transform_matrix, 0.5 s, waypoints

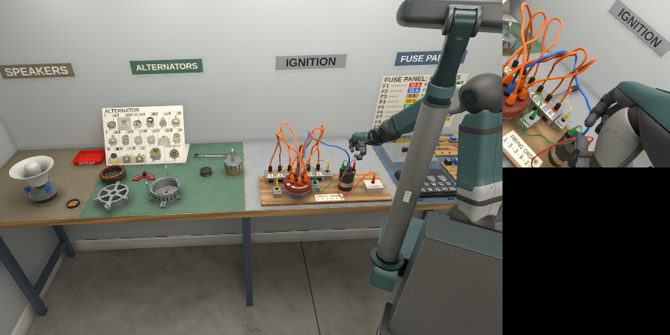R 405 373 1133, 5 16 -99, 78 62 14, 8, tips 18 30 107, 18 63 108, 6 44 74. Base. Camera -790 217 1895, 72 37 -58, 45 -89 -2
matrix: -0.630 0.775 0.046 0.405 0.770 0.616 0.163 0.373 0.098 0.138 -0.986 1.133; gripper: 0.008; thumb: 0.018 0.030 0.107; index: 0.018 0.063 0.108; middle: 0.006 0.044 0.074
base: 0.000 0.000 0.000

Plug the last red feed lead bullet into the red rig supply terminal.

matrix: -0.629 0.776 0.040 0.406 0.769 0.615 0.172 0.373 0.109 0.139 -0.984 1.133; index: 0.017 0.064 0.108; middle: 0.006 0.043 0.073
base: 0.129 0.000 -0.004
